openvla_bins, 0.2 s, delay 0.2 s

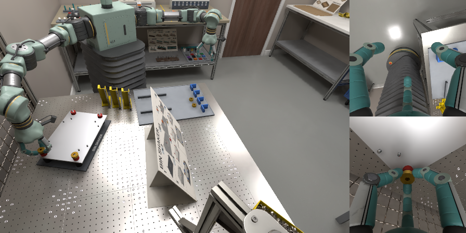R -548 135 793, -7 72 69, 30 67 -67, 22, tips 0 -19 147, 16 9 146, -17 9 146. L 216 -409 1303, -5 72 69, 51 61 -60, 94, tips 0 55 146, 47 -27 147, -47 -27 147. Base. Camera 767, 6 -72 -69

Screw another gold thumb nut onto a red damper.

128 128 128 128 128 129 54 128 126 128 131 129 128 126 129 128 128 128 128 128 128 128 167 128 128 128 128 128 128 128 128 128 128 128 128
